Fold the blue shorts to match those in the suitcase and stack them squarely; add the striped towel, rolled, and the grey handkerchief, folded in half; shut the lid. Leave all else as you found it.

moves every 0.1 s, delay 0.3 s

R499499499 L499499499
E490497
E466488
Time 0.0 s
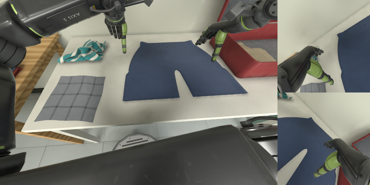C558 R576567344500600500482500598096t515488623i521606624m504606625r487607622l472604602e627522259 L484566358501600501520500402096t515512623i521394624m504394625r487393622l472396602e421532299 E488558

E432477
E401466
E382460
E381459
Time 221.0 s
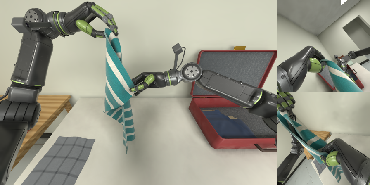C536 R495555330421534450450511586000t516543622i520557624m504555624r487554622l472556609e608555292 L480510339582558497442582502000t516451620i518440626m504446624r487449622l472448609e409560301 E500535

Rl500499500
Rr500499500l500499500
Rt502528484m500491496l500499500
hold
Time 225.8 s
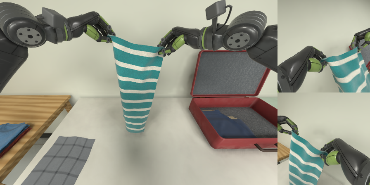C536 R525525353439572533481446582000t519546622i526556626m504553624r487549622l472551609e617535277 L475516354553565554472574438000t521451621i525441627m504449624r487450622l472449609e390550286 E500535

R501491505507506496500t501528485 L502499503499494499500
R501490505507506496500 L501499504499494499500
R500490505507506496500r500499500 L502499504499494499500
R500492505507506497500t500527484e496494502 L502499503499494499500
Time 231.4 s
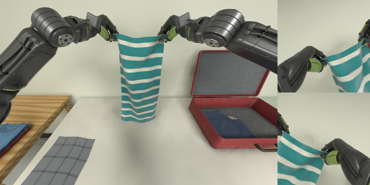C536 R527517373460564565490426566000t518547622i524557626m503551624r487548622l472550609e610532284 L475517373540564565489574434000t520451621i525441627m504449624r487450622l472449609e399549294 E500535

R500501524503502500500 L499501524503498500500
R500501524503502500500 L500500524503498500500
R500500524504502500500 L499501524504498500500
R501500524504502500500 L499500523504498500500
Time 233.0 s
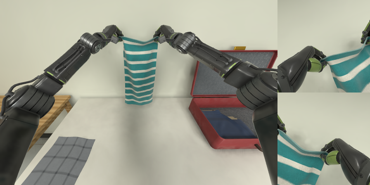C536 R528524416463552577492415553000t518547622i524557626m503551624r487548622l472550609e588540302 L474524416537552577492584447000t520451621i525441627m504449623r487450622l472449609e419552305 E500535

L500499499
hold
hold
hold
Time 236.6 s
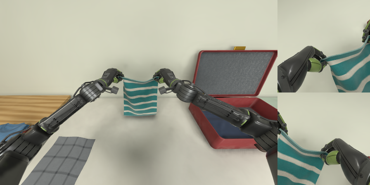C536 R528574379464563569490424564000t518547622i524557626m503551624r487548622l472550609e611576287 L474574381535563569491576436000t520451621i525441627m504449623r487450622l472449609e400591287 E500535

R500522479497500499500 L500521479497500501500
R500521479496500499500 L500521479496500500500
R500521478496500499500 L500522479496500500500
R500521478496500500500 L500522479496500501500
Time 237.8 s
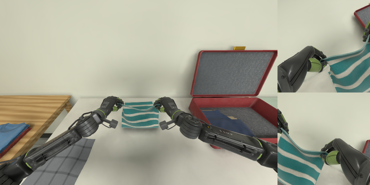C536 R529602353466573559489435575000t518547622i524557626m503551624r487548622l472550609e618586274 L474602355534573560490566425000t520451621i525441627m504449623r487450622l472449609e393603270 E500535

R500520479497500499500 L500520479496501501500
R500517483497500499500 L500517483
R500512488497500500500 L500512488498500500500
R499506493 L500506494
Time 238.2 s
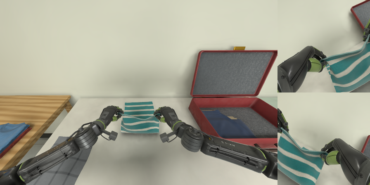C536 R528612344466576555489439578000t518547622i524557626m503551624r487548622l472550609e619590270 L474612346533576555489561422000t520451621i525441627m504449623r487450622l472449609e391605263 E500535

hold
R500499499 L500499499
hold
hold
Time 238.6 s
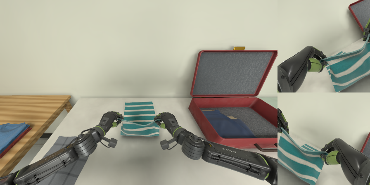C536 R528617340466578553489441580000t518547622i524557626m503551624r487548622l472550609e620592267 L474617342533578553489559420000t520451621i525441627m504449623r487450622l472449609e390607259 E500535

hold
hold
R500498500 L499498500
hold
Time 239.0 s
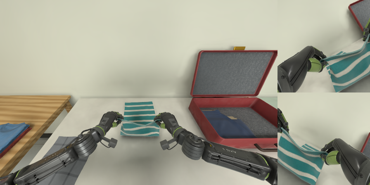C536 R529617340466578553489441580000t518547622i524557626m503551624r487548622l472550609e620592267 L474617342533578553489559420000t520451621i525441627m504449623r487450622l472449609e390607259 E500535

hold
hold
B499500500
B492500500
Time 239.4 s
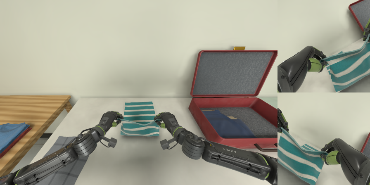C536 R529617340466578552489441580000t518547622i524557626m503551624r487548622l472550609e620592267 L474617343533578553489559420000t520451621i525441627m504449623r487450622l472449609e390607259 E500535

B479500500
B464500501
B452500501
B445500501
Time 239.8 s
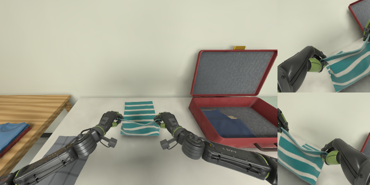C536 R529617339466578552489442580000t518547622i524557626m503551624r487548622l472550609e620591264 L474617341533578553489559420000t520451621i525441627m504449623r487450622l472449609e390606256 E500535

B442500500
B443499501
B450499501
B461500501
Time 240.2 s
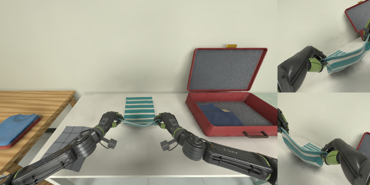C536 R529616340466578553489441580000t518547622i524557626m503551624r487548622l472550609e620592270 L474616342533578554489560420000t520451621i525441627m504449623r487450622l472449609e390607262 E500535

B474500500
B488500500
hold
hold
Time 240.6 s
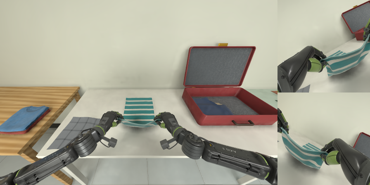C536 R529616341466578553489441580000t518547622i524557626m503551624r487548622l472550609e620592269 L474616343533578554489560421000t520451621i525441627m504449623r487450622l472449609e390607261 E500535

hold
hold
hold
hold
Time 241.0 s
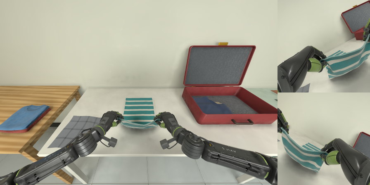C536 R529617340466578552489441580000t518547622i524557626m503551624r487548622l472550609e620592266 L474617342533578553489559420000t520451621i525441627m504449623r487450622l472449609e390607258 E500535

hold
hold
E500506
E500522
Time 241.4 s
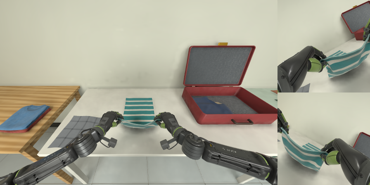C536 R529617340466578553489441580000t518547622i524557626m503551624r487548622l472550609e620592267 L474617343533578553489559420000t520451621i525441627m504449623r487450622l472449609e390607259 E500535

E500539
E500543
E500531
hold
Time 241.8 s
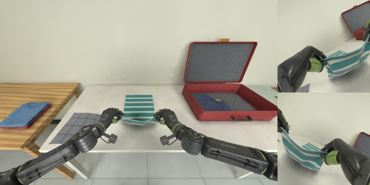C539 R529616341466578553489441580000t518547622i524557626m503551624r487548622l472550609e620591267 L474616343533578553489559420000t520451621i525441627m504449623r487450622l472449609e390605260 E500538

hold
hold
hold
hold
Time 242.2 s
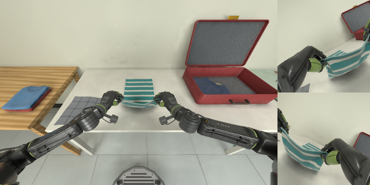C546 R529613342467578553489441580000t518547622i524557626m503551624r487548622l472550609e620588268 L474613344533578553489559420000t520451621i525441627m504449623r487450622l472449609e390603261 E500546

hold
R500503496499500500500 L500502496499500500500
R501507493498501499500 L500507492497499501500
R501512490496502498500 L500512488496498502500
R501515488494502498500 L500515486495498502500
R501518487494502497500 L500517486493498502500
R501518487493503497500 L500518487492498503500
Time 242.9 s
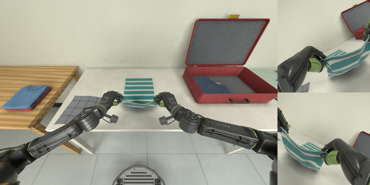C546 R529615340467579552489443581000t518547622i524557626m503551624r487548622l472550609e620588268 L474615343533579552489558419000t520451621i525441627m504449623r487450622l472449609e390603260 E500546

R501517490492503497500 L500517490492498503500
R501516494491502497500 L500515493491498503500
R501513497489501498500 L499513496489499503500
R500510499489501498500 L499510499488500502500
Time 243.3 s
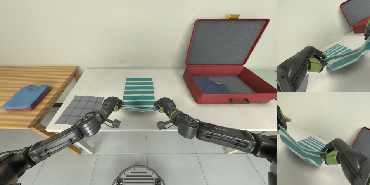C546 R530623335473586544491452587000t518547622i524557626m503551624r487548622l472550609e619591267 L474624336528586544490548413000t520451621i525441627m504449623r487450622l472449609e391605259 E500546

R500508500489500498500e497493511 L500508500489500501500
R500508500489500499500e498492511 L500507500489500501500
R501507500489500499500 L499507500489500502500
R500506499489500499500 L499506500489500502500
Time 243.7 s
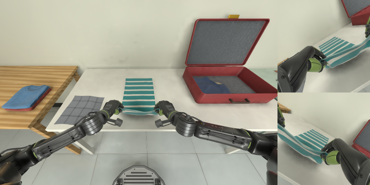C546 R530630333476592530491467594000t518547622i524557626m503551624r487548622l472550609e617590271 L474629335524592530490533406000t520451621i525441627m504449623r487450622l472449609e392604263 E500546

R500505500489500499500 L500506500489500501500
R500506501489500499500 L500506501489500501500e503494513
R501506502489500498500 L500506502489500501500
R500505503489500498500 L500505503489500501500
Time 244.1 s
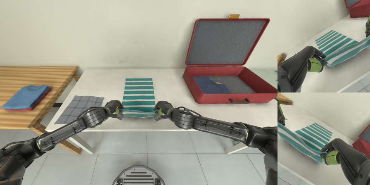C546 R530633333478596514490483598000t518547622i524557626m503551624r487548622l472550609e616587275 L474633335522597514489517402000t520451621i525441627m504449623r487450622l472449609e394603268 E500546

R500505504489500499500 L500505504489500501500
R500505505489500499500 L500504505489500502500
R500505506489500499500 L501505505489500502500
R500505506489500499500 L500505506489500501500
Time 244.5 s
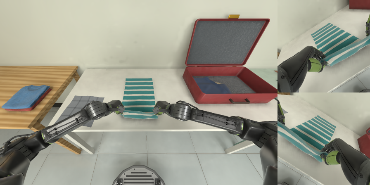C546 R530636333479598500490498600000t518547622i524557626m503551624r487548622l472550609e614586278 L474636335521598499489502401000t520450621i525441627m504449623r487450622l472449609e396602272 E500546

R500505507489500499500 L500505507490500501500
R499505507489500499500 L500504507490500501500
R500505507489500498500 L500505507489500501500
R500505507490500498500 L500505508489500502500
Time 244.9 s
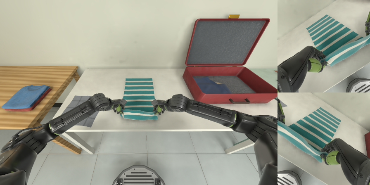C546 R531639336481596481490517598000t518547622i524557626m503551624r487548622l472550609e610585284 L474639337519596481489483402000t520450621i525441627m504449623r487450622l472449609e401600279 E500546

R500506507490500499500 L500506507489500502500
R500506508489500499500 L500506507490500501500
R500506508489500499500 L500506508490500501500
R499506508490500499500 L500506509489500502500
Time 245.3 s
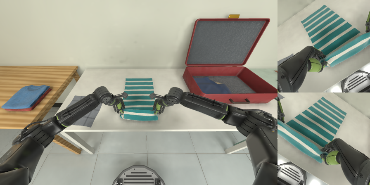C546 R531642338483592466491533594000t518547622i524557626m503551624r487548622l472550609e605584288 L474641340517592465490466406000t520450621i525441627m504449623r487450622l472449609e406599285 E500546

R500506509490500499500 L500507509489500502500
R500506509490500498500 L500506509490500501500
R500505507491500499500 L500505507492500501500
R500504504494500499500 L500503504494500501500
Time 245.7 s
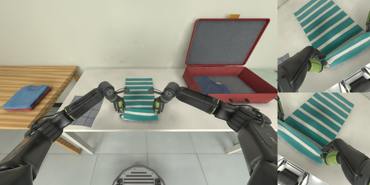C546 R530644341484586452491547588000t518547622i524557626m503551624r487548622l472550609e600585292 L474644343515586452491453412000t520450621i525441627m504449623r487450622l472449609e411599289 E500546

R500501502
L500499500
R500499499500500500500
hold
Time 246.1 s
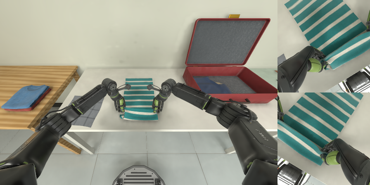C546 R531647344485579441492559581000t518547622i524557626m503551624r487548622l472550609e593585296 L474647346514579441491441420000t520450621i525441627m504449623r487450622l472449609e418597294 E500546

hold
hold
L500498499t499479488i495521491m501504498r500499500l500499500
L500497499t497493496i496512495m500499500r500495500l500495500
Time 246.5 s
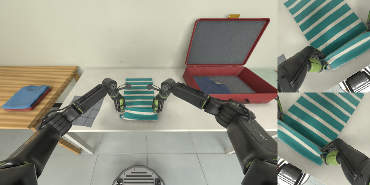C546 R530647344485579441492559581000t518547622i524557626m503551624r487548622l472550609e593585296 L474647346514579441491441419000t520450621i525441627m504449623r487450622l472449609e418597294 E500546

L499496499t495512502i495500498m500491501r501492500l500490500
Lt495516504i497499499m500491502r500490500
L499497500t496525504i498492499m500486501r500487500l500491500
L499496500t498515502i499494500m500493501r500493500l500493500
L499496500500501499500t500510500i499491500m500492500r500491500l500491500
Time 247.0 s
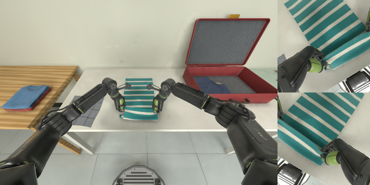C546 R530647344485579441492559581000t518547622i524557626m503551624r487548622l472550609e593585296 L474646346514579441491442419000t517456622i522441626m504443624r488444622l472441609e418597294 E500546

L499497499t501503500i500496500m500497500r500495500
L498497499t501505500i500494500m500494500r500493500l500492500
L498497499m500496500
L498497500501500500500t500505500i500494500m500495500r500495500l500494500
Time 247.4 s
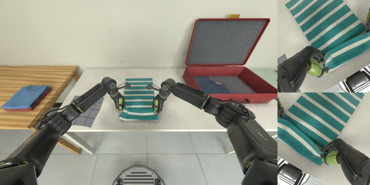C546 R530647344485579441492559581000t518547622i524557626m503551624r487548622l472550609e593585296 L473645346514579441490441419028t515475625i521432625m504432625r488432622l472431609e417596294 E500546

L498497500t500504500m500496500r500496500l500496500
L498497500t500505500i500495500m500495500r500495500l500495500
L498497499
hold
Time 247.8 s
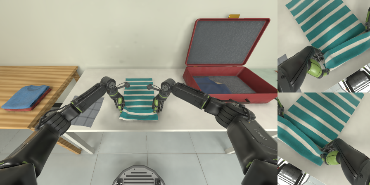C546 R530647344485579441492559581000t518547622i524557626m503551624r487548622l472550609e593585296 L472644346514579441490442419038t515480625i521427625m504427625r488426622l472424609e417596294 E500546

hold
hold
L500499500501500500500t500502500i500498500m500499500r500498500l500499500
L496497501502500500500
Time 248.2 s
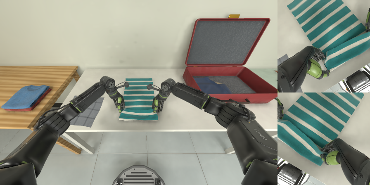C546 R531647344485579441492559581000t518547622i524557626m503551624r487548622l472550609e593585296 L472644346514580441490442419047t515484625i521422625m504422625r488421622l472419609e416596294 E500546

L492495503504500500500t500504500i500496500m500496500r500496500l500496500
L488493505506500499500
L485491506508500499500t500505500i500495500m500495500r500495500l501495500
L484489505509500499500m500496500l501498500
L486489503510500499500t500505500i500495500m500495500r500495500l500496500
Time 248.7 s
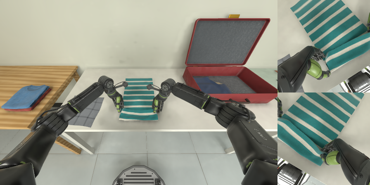C546 R530647344485579441492559581000t518547622i524557626m503551624r487548622l472550609e593585296 L469643348514582445490446417053t515487625i521419625m504419626r487418622l472416609e415596293 E500546

L490489500511500499500l500499500
L494488498511500499500t500505500i500496500m500496500r500496500l500496499e483497489
L496489496511500500500l500497499
L496489496511500500500t500504500i500496500m500496500r500496500l500496498
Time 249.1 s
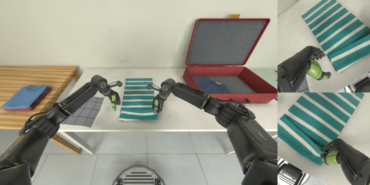C546 R531647344485579441492559581000t518547622i524557626m503551624r487548622l472550609e593585296 L463638351516590459489460409065t515493625i521413625m504413625r487412622l472411609e406595288 E500546

L497489495511500500500l500497499
L498489495511500500500t500503500i500497500m500497500r500497500l500497499
L500492496509500500500
L500493497506500500500
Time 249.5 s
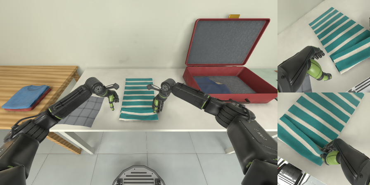C546 R531647344485579441492559581000t518547622i524557626m503551624r487548622l472550609e593585296 L461634350516595475489476403074t515498625i521408625m504409626r487408622l472407608e399594283 E500546

hold
hold
hold
hold
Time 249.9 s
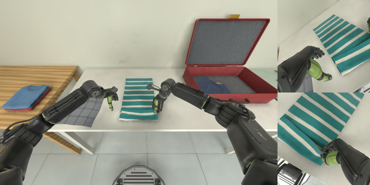C546 R531647344485579441492559581000t518547622i524557626m503551624r487548622l472550609e593585297 L461631350516598484489486402078t515500625i521407625m504407625r487406622l472405607e397594280 E500546

R501501503498500499500
R501504507496500498500
R501505510495500498500
R501505509496500498500
R500502505498500499500
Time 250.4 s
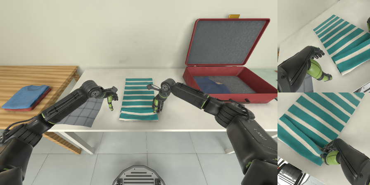C546 R531647345486578439493560579000t518547622i524557626m503551624r487548622l472550609e590585298 L461631350516597484489486402078t515500625i521407625m504407625r487406622l472405607e397594280 E500546

hold
hold
hold
hold
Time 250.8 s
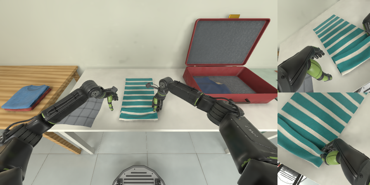C546 R531649348487575435494565576000t518547622i524557626m503551624r487548622l472550609e586585300 L461631349516597484489486402078t515500625i521407625m504407625r487406622l472405607e397594280 E500546

hold
R501500499
hold
hold
hold
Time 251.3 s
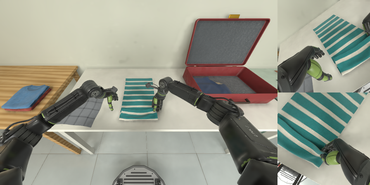C546 R531649348487575436494564576000t518547622i524557626m503551624r487548622l472550609e586585300 L461631349516597484489486402078t515500625i521407625m504407625r487406622l472405607e397594280 E500546

R501498499t501524486i496480491m501494497r500501500l500501500
R501497500t499510495i496489495m501500500r500505500l500505500
R501496500t496492501i495500498m501508501r501508500l500513501
R500496499500499500500t496487502i495502499r501508500l500510500
R501496499t496479503i497507499m500515502r500509500l500509500
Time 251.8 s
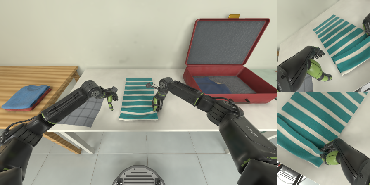C546 R531649349487575436494564576000t519547622i527556626m504551624r487550622l472551609e586585300 L461631349516597484489486402078t515500625i521407625m504407625r487406622l472405607e397594280 E500546

R501496499i498506500r499508500l501505499
R501496499t499490501i499508500m500508501r500509500l501508500
R501497499t500496500i500505500r500508500l500507500
R501497499501500500500t501497500i501505500m500503500r500507500l500506500e501496501
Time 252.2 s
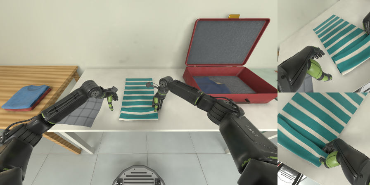C546 R532648349488575435494564576021t515529625i521564625m504565625r488561622l472564609e586585300 L461631349516597484489486402078t515500625i521407625m504407625r487406622l472405607e397594280 E500546

R502497499t501497500i500504500m500504500r500505500l500505500
R502496499t500496500i500504500m500504500r500504500l500504500
R502497499t500496500i500504500m500504500r500504500l500505500
R502497500501500500500t500496500i500504500m500504500r500504500l500504500
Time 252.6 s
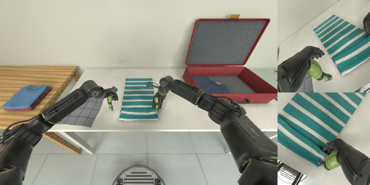C546 R532647349488576436494564577031t515524625i521570625m504570626r488571622l473572609e587584300 L461631349516597484489486402078t515500625i521407625m504407625r487406622l472405607e397594280 E500546

R502497500
Rm500501500
hold
hold
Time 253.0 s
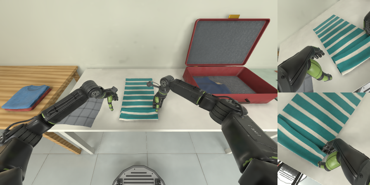C546 R533646349488576437493563577041t515519625i521575625m504575626r488575622l472577609e588583300 L461632349516597484489486402078t515500625i521407625m504407625r487406622l472405607e397594280 E500546

R504498500501500500500t500499500i500501500m500501500r500501500l500501500
R509496502503500500500t500496500i500503500m500503500r500504500l500504500 L501499499t500501500
R513493504505500501500i500503500 L503499499t500496500i500503500m500501500
R515491506506500501500t500495500i500505500m500505500r500505500l500504500 L504499499501500501500t500498500i500501500r500501500l500501500
R516490506508501501500t500495500i500505500m500505500r500504500l500504500 L505500499t500493501i500504501m500503500
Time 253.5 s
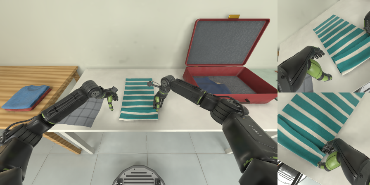C546 R535646350488578438494562578044t515518625i521576625m504577626r488577622l472579610e590583299 L461632349516597484489486402078t515500625i521407625m504407625r487406622l472405607e397594280 E500546

R513489504510501501500t500496500i500504500m500504500r500504500l500504500 L506500499501501501500t500502500i500501500m500500499r500502500l500501500
R506489500511500500500t500497500i500503500m500503500r500503500l500503500 L508501499501500502500t500497500i500503500m500501500
R500488498511499499500t500497500i500503500m500503500r500503500l500503500 L509501499501500502500t500501499i500499499l500501501
R496489496511499499500 L509502498502500502500t500495500i500502500m500503500
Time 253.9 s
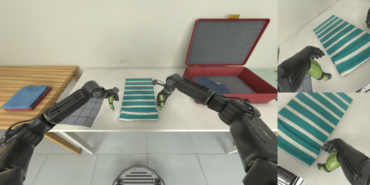C546 R541642353486584448493552585055t515512625i521582625m504582626r487583622l472585609e597581296 L463632349515598485489486402071t515496625i521410626m504409625r487408622l472407607e398595281 E500546

R493490495512499499500t500497500i500502500m500502500r500502500l500502500 L509503499502499502500t500501500i500499500m500501500r500501500
R491491494512499499500 L511504499502499502500
R490493495511499499500t500498500i500502500m500502500r500502500 L512504499502500502500i500501500m500501500r500502500l500501501
R489497494511500499500e503500498 L513505499502500502500t500496500i500503500m500502500
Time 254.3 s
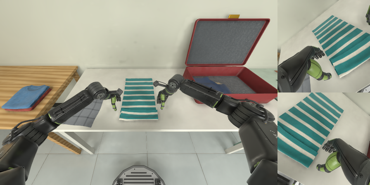C546 R539638352489592463493536593061t515509625i521585625m504585626r487586622l472589609e602580293 L467633349512598487490488401068t515494625i521411625m504411625r487409622l472407608e401596283 E500546

R487500493511500499500l501501500 L513507499502500502500t500499499i500501500r500502500l500501501
R486503493511499498500 L514508499502500502500t500494500i500504500m500503500
R484506492510499498500 L515509499502500502500t500502500i501500500m500501500
R486507493508500498500 L512507499502500501500t500501500i500499500r500501500
